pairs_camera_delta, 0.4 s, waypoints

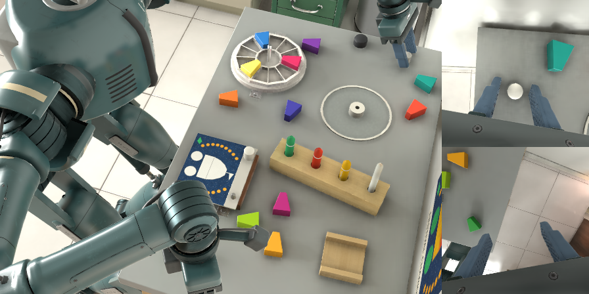R -29 198 925, 5 57 82, 22 79 -57, 72. L 424 -210 1410, 38 70 61, -49 71 -51, 42. Base. Camera 1830, -1 -58 -82

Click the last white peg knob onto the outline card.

R: position x=+0 y=+0 z=+0 grip=+1 | L: position x=+0 y=+0 z=+0 rotation rx=+0.0 ry=+0.2 rz=+0.0 grip=-34 | base forward=+0 left=+0 turn_left=+0.0
